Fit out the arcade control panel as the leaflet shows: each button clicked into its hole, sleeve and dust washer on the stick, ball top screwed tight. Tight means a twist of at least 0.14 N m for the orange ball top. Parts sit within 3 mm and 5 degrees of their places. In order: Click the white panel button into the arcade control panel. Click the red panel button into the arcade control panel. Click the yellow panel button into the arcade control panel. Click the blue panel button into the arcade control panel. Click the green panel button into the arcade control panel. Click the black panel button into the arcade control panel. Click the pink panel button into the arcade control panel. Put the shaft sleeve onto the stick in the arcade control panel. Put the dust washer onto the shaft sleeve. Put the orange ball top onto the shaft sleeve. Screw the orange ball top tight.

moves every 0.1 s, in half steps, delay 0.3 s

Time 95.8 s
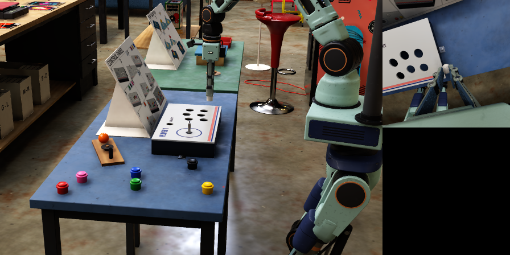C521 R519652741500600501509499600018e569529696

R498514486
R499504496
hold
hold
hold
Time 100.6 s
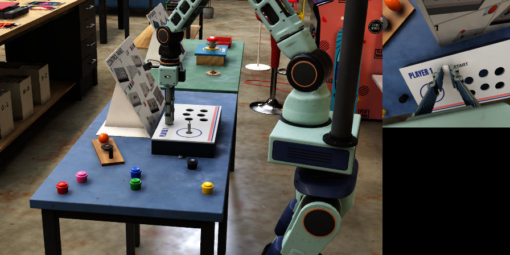C521 R485660688500600500509500600024e534529649

R499492496
R494478489
R479472467500500500503
R461478439
R448486418500500500504
R442494412
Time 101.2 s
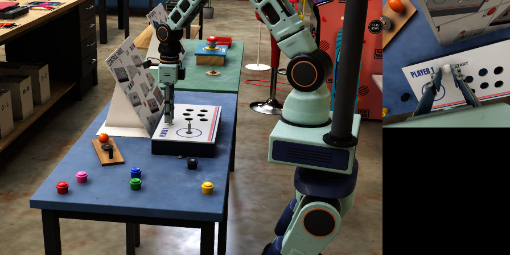C521 R484657687500600500509500600029e535528648

R442500412
R441502410
R441502408498500501504
R441504410
R441506408500500500503
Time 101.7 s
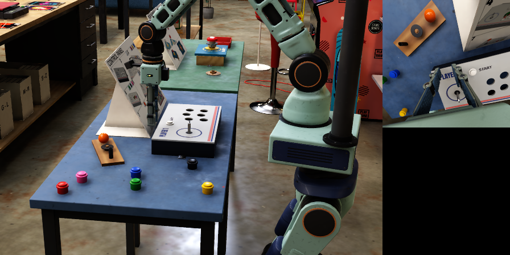C521 R470654666500600500509499600035e531528638

R443506409500500500500
R440504408
R442504412
R442506412498500501504
R441506410
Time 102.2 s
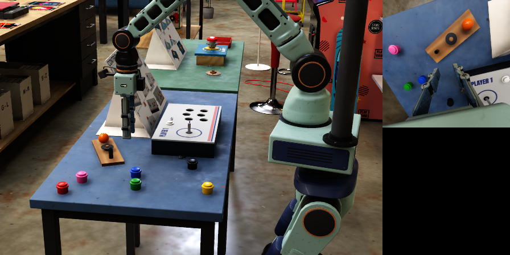C521 R454655641501600500510499600042e523534627

R443506409500500500503
R443506409
R441508410499500503500
R442508412
R442512414
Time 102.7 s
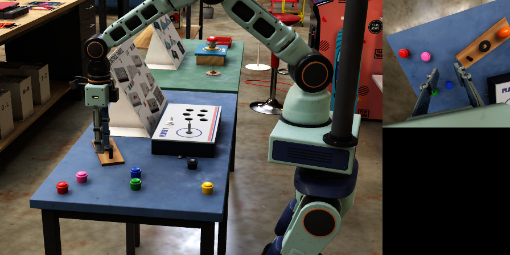C521 R437656617501600500510500600048e513544616

R443516416
R454522429
R467524452
R481520475
hold
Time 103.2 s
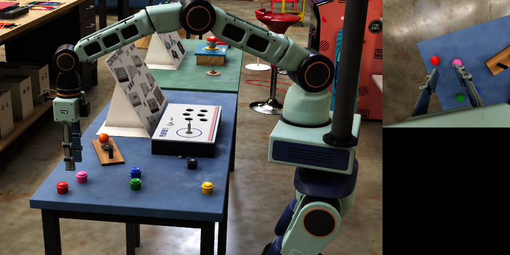C521 R421659592501600500510500600049e503563605

hold
R500498500
hold
R496504501500500500482
R494510506
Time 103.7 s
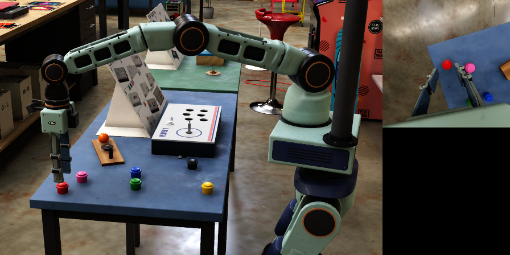C521 R417663585500600500510500600049e500573602

R494520508
R497526505
R498526501
R500522500
R500514500
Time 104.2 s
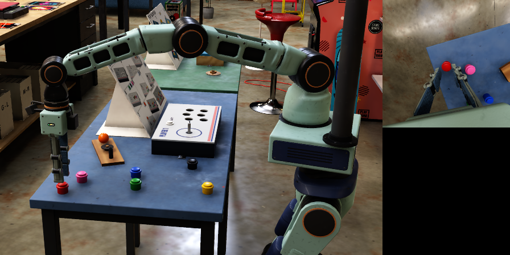C521 R416665586500600500510500600031e499575602

hold
R500502500500500500490
R500502500500500500470
hold
hold
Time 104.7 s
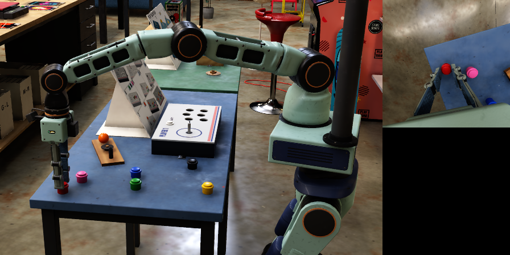C521 R416669586500600500510500600031e499577602

hold
hold
R503484503
R508464512
R522446535
R540446558
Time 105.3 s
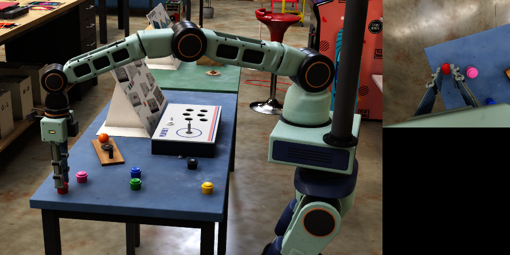C521 R416669586500600500510500600024e499577602

R553456573499500498500
R560468579
R561478583e542426531
R564484586
R563490585
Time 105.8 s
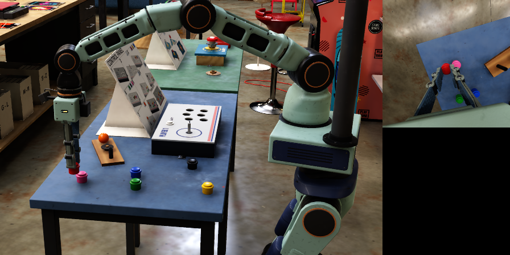C521 R424658598499600500510500600024e506557608

R562492587
R562492587
R563492589502500499500
R562492587
R562494587
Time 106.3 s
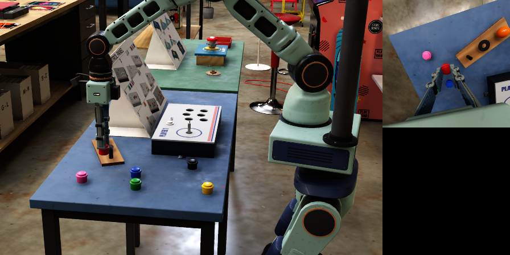C521 R441654621500600499510501600024e517539618

R561494585
R562494587
R561492585
R564494586
R564494586
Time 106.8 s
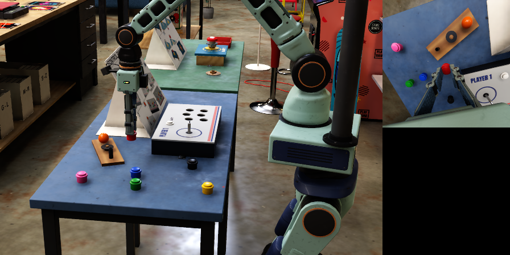C521 R459652645500600500510500600024e527530629

R562494587
R562494587
R562494587
R563496589
R562500587
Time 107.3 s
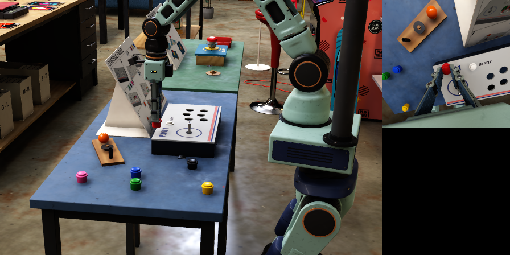C521 R477650669500600500510501600024e536524639

R561504585
R557508578
R545516559
R526522536
R511516515502500499500
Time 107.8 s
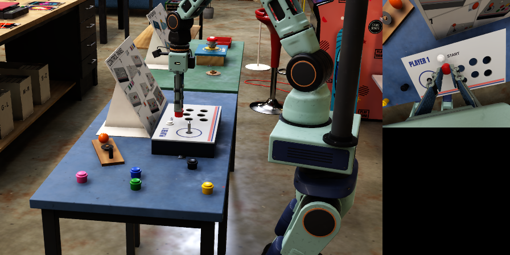C521 R494650693500600499510501600024e543523648

hold
hold
R500500500
hold
R500508500
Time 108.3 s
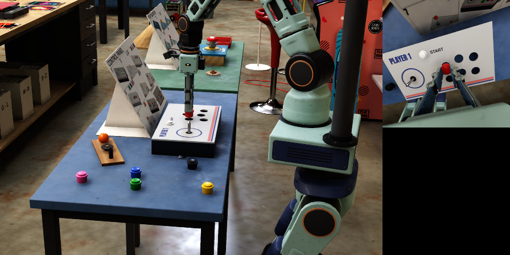C521 R501653702500600500510500600024e544525653

R499514498
R499516498
R499516498
R500520500
R500526500
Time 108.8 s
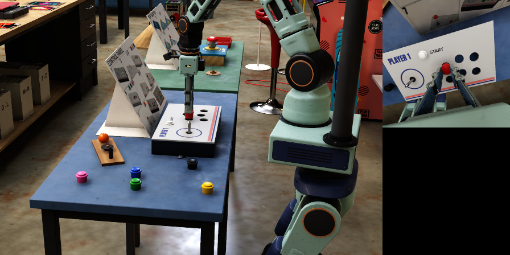C521 R501655701501600500510500600024e543525654

R500528500
R500522500
R500506500
R500496500
R500494500
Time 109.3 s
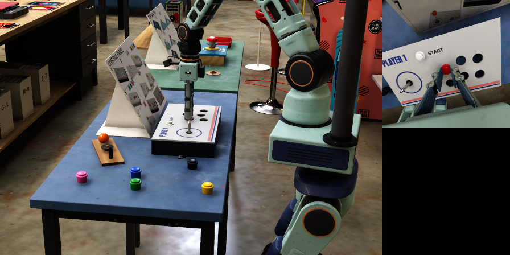C521 R501660701500600500510500600024e541528656

hold
hold
R500494500500500500511
hold
hold
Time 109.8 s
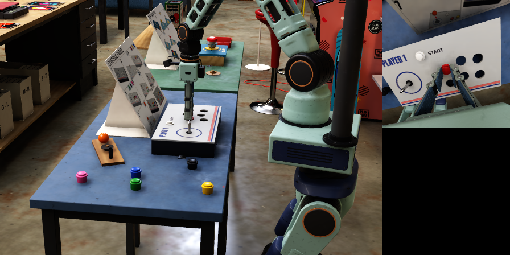C521 R501660701500600500510500600024e541528656

hold
R500492500
R501472497
R502454480500500500503
R505444452
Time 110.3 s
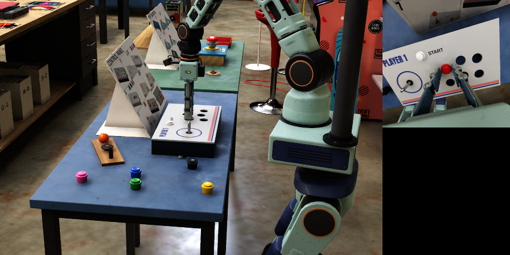C521 R501659701500600500510500600035e541527655

R512450427500500500504
R514464409
R515480398
R513494397
R515502396499500498504
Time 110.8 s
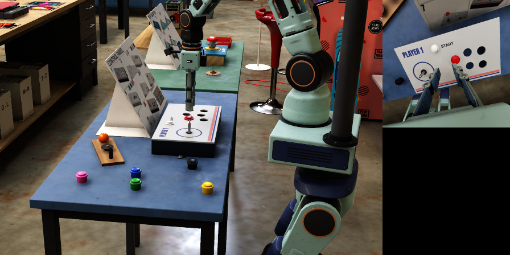C521 R502647689500600500510500600039e549520646

R515504396
R515506396
R515510396
R514510394497500499503
R515510396
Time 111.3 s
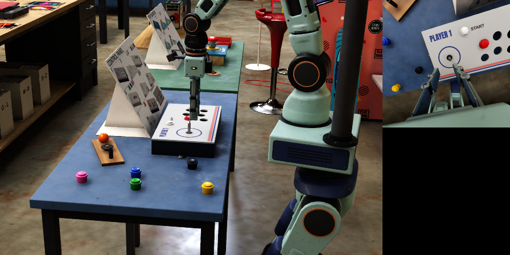C521 R506646661500600501510499600043e559513633

R515510396
R515510396
R515510396498500501503
R516512394
R515516396
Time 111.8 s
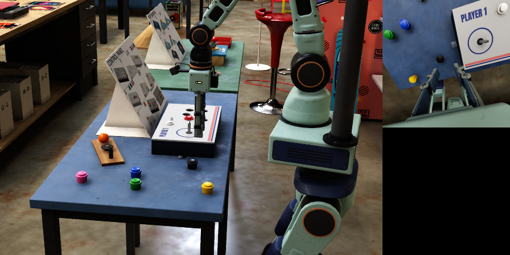C521 R510649632500600501510499600046e564511625

R515520396
R513526403
R513536405
R511542425
R507542456
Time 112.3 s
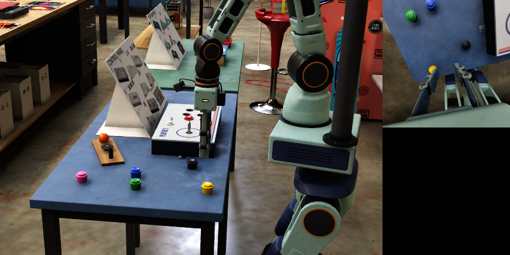C521 R514653604500600501510499599049e563512619

R502530480
R500514494
hold
hold
hold
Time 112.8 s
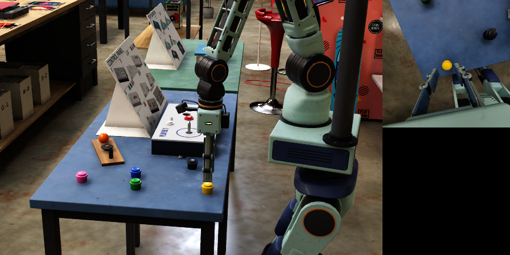C521 R516663590500600501510499600049e552516611

R499508504500500500482
R498516507
R497522505
R499526503
R501524502
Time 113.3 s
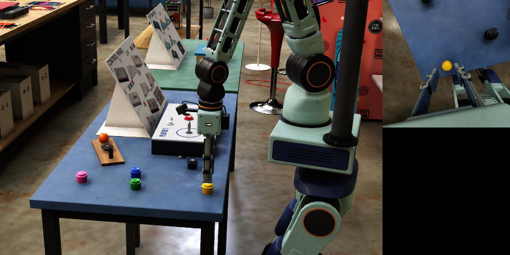C521 R516664591500600500510500600042e551516611

R501518502
hold
hold
hold
R500500500500500500469
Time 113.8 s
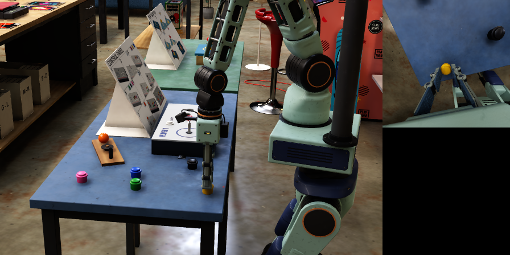C521 R516670592500600500510500600031e545519609

hold
hold
hold
hold
hold
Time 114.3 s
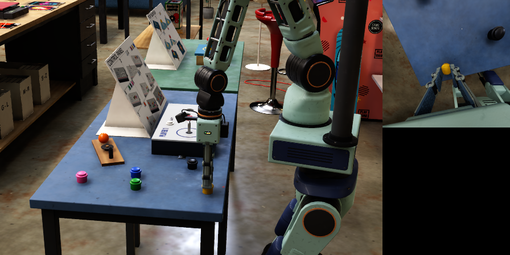C521 R516669592500600500510500600024e545519609

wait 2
R499482504
R498460513
R494442540
R490438566
R487444588
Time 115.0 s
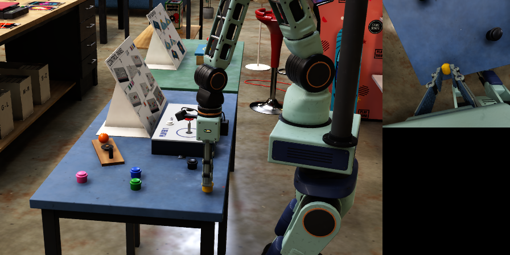C521 R515667592500600500510500600024e547518609

R484456600
R484464604
R482468607
R484474606
R485478608
